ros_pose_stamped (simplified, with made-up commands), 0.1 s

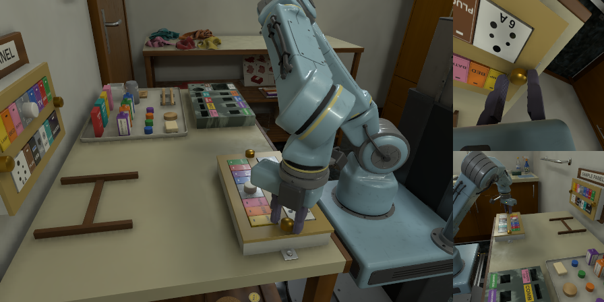R 393 260 55, -1 0 -100, -67 74 1, 29. Camera 576 600 388, -17 -86 -48, -98 19 2
pose: {position: {x: 0.3928, y: 0.2603, z: 0.0552}, orientation: {x: 0.360, y: -0.933, z: -0.002, w: 0.002}}
gripper: {position: 0.0287}

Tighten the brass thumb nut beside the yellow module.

pose: {position: {x: 0.3894, y: 0.2558, z: 0.0553}, orientation: {x: 0.562, y: -0.827, z: 0.000, w: -0.001}}
